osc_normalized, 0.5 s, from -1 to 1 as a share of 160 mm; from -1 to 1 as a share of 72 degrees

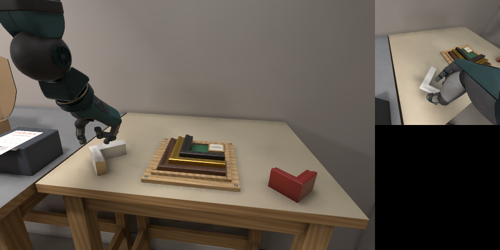R 468 46 74, 13 49 -86, 74 -63 -25, 23, tips 15 20 124, 15 74 125, 7 43 74. Camera 98 -302 296, 89 28 -36, 31 -95 2

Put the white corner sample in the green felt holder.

[-0.002, 0.006, -0.069, 0.000, 0.000, 0.000, 0.52, 0.000, 0.000, 0.000, 0.000, 0.000, 0.000, 0.000, 0.000, 0.000]
